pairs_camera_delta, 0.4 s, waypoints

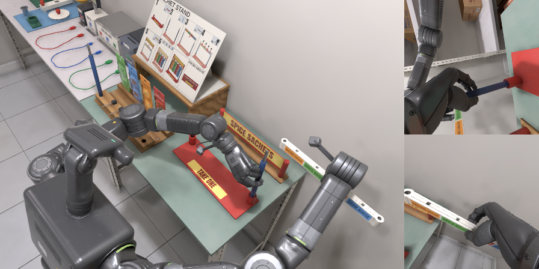R 380 132 935, -16 54 83, 78 -45 44, 15, tips 16 32 124, 24 62 125, 6 62 125, -10 43 56, -21 40 53. L 179 143 1001, 78 41 47, -1 -75 66, 12, tips 15 -32 124, 24 -60 125, 6 -58 125, -10 -43 56, -21 -40 53. Base. Camera 1003, 5 -66 -75

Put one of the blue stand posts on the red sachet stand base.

R: position x=+0 y=+0 z=+0 rotation rx=-0.1 ry=+0.0 rz=+0.0 grip=-15 thumb thumb_x=+2 thumb_y=+17 thumb_z=-5 index index_x=-1 index_y=-7 index_z=-2 middle middle_x=-1 middle_y=-7 middle_z=-3 ring ring_x=+0 ring_y=+0 ring_z=-1 little little_x=+1 little_y=+0 little_z=+0 | L: position x=-1 y=+0 z=-1 rotation rx=+0.0 ry=+0.0 rz=+0.0 grip=+3 thumb thumb_x=+0 thumb_y=+1 thumb_z=+0 index index_x=+0 index_y=-2 index_z=+0 middle middle_x=+0 middle_y=-2 middle_z=+0 ring ring_x=+0 ring_y=+1 ring_z=+0 little little_x=+0 little_y=+0 little_z=+1 | base forward=+0 left=+0 turn_left=+0.0
